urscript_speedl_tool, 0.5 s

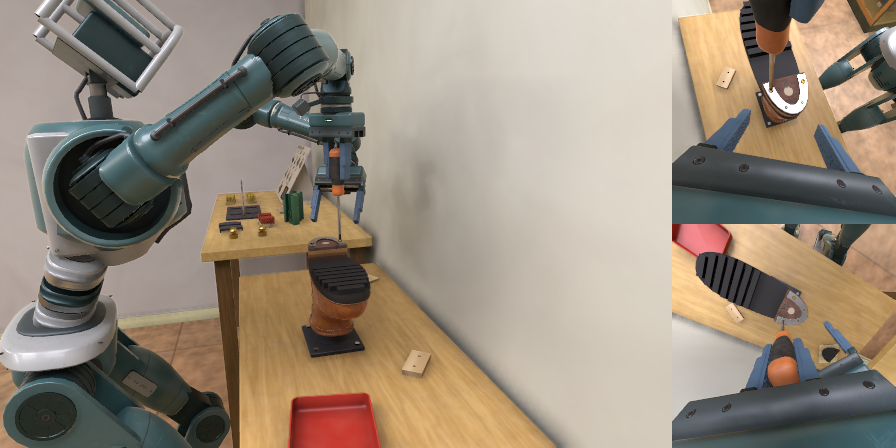R 0 106 906, -1 100 2, -78 -2 63, 27. L -9 214 974, -17 82 -55, -95 0 30, 90. Base. Camera 469, -1 23 97, 100 3 0

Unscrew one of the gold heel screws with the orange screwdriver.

speedl(in_tool([-0.001, 0.000, -0.001, -0.01, 0.05, -2.09]), a=5) # right
rq_move(255) # right
speedl(in_tool([0.000, 0.000, 0.000, 0.00, 0.00, 0.00]), a=5) # left
rq_move(47) # left
set_base([0.000, 0.000, 0.000])
